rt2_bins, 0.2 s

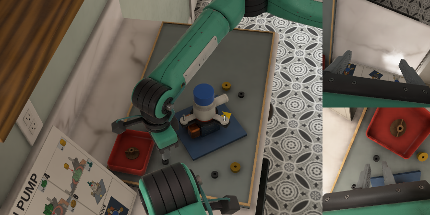R 649 -102 73, 0 0 -100, 52 -85 0, 26. L 573 185 210, 0 0 -100, 0 100 0, 110. Base. Camera 496 464 980, 15 -61 -78, -99 -11 -10

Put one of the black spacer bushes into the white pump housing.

0 128 128 114 128 128 128 195 128 128 128 128 128 128 0 128 128 128
